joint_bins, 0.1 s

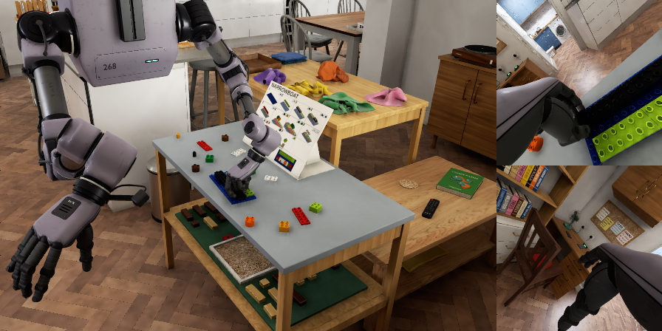R joints 42 5 84 139 93 -141, 662 -347 341, 5 -29 -96, 52 -81 27, 96, tips 15 -12 123, 26 105 124, 5 106 125, -16 106 122, -40 102 103. L joints -42 39 117 70 -68 -94, 132 316 36, 0 0 -100, 12 99 0, 26, tips 16 -26 124, 22 -67 125, 5 -67 125, -12 -43 56, -28 -40 51. Torso joints 615. Base. Camera 1334 -400 869, -75 47 -46, 53 85 1

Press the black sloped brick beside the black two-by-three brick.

128 128 128 128 128 128 255 128 128 128 128 128 128 128 128 128 128 128 128 128 128 128 127 127 127 128 129 126 29 128 128 128 128 128 128 128 128 128 128 128 128 128 128 128 128 128 128 128
